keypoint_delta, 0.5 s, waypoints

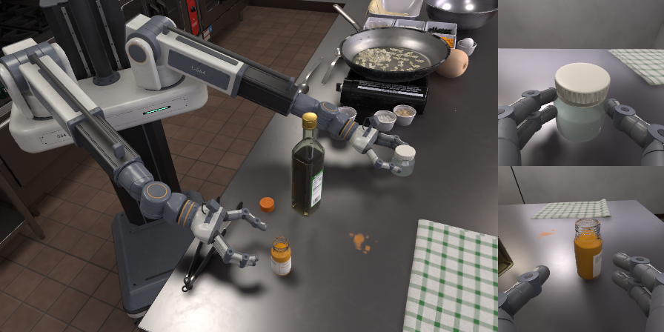R -36 698 504, 90 33 -27, -29 1 -96, 72, tips 0 -45 145, 12 44 146, -12 44 146. L 366 731 779, 78 28 -55, -57 -1 -82, 52, tips 0 35 145, 12 -34 146, -12 -35 146. Camera 1664, -5 68 73, 100 7 0

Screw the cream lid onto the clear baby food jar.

R496503492503492503501491495t500500500i500501500m500500500 L500502499509500513491499489t500469490i500524494m500525494
